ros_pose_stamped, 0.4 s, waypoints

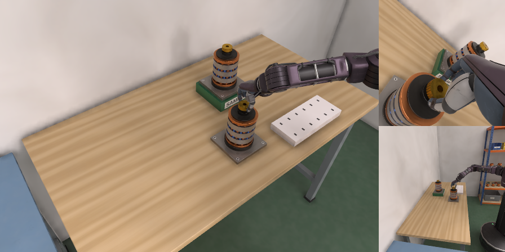R 578 -391 193, 3 -3 -100, 77 -64 4, 21, tips 13 16 104, 12 62 105, 5 38 53, -8 36 47, -18 35 43. Base. Camera 444 391 891, 27 -64 -72, -92 -39 0
pose: {position: {x: 0.5779, y: -0.3911, z: 0.1932}, orientation: {x: 0.904, y: 0.426, z: 0.008, w: 0.019}}
gripper: {position: 0.0212}
thumb: {thumb_x: 0.0125, thumb_y: 0.0162, thumb_z: 0.1042}
index: {index_x: 0.0123, index_y: 0.0621, index_z: 0.1054}
middle: {middle_x: 0.0052, middle_y: 0.0378, middle_z: 0.0528}
ring: {ring_x: -0.0083, ring_y: 0.0357, ring_z: 0.0467}
little: {little_x: -0.0184, little_y: 0.0350, little_z: 0.0428}
base: {forward: 0.0000, left: 0.0000, turn_left: 0.000}

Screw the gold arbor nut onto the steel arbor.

pose: {position: {x: 0.5963, y: -0.3770, z: 0.1937}, orientation: {x: 0.905, y: 0.426, z: 0.000, w: 0.001}}
gripper: {position: 0.0261}
thumb: {thumb_x: 0.0120, thumb_y: 0.0123, thumb_z: 0.1043}
index: {index_x: 0.0120, index_y: 0.0665, index_z: 0.1054}
middle: {middle_x: 0.0052, middle_y: 0.0379, middle_z: 0.0527}
ring: {ring_x: -0.0085, ring_y: 0.0350, ring_z: 0.0474}
little: {little_x: -0.0181, little_y: 0.0350, little_z: 0.0428}
base: {forward: 0.0001, left: 0.0000, turn_left: 0.000}
